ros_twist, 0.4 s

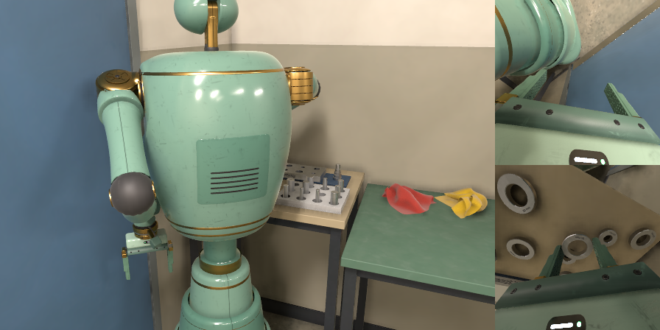R 358 -159 897, 10 -1 -100, 8 100 0, 55. L 33 205 775, 0 0 -100, 0 100 0, 110. Base. Camera -1053 256 1448, 90 -29 -31, -31 -95 0

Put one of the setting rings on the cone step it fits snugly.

right_twist: {linear: {x: 0.205, y: -0.081, z: 0.075}, angular: {x: -0.01, y: 0.00, z: -0.42}}
right_gripper: {position: 0.045}
left_twist: {linear: {x: 0.000, y: 0.000, z: 0.000}, angular: {x: 0.00, y: 0.00, z: 0.00}}
left_gripper: {position: 0.110}
cmd_vel: {linear: {x: 0.000, y: 0.000}, angular: {z: 0.000}}
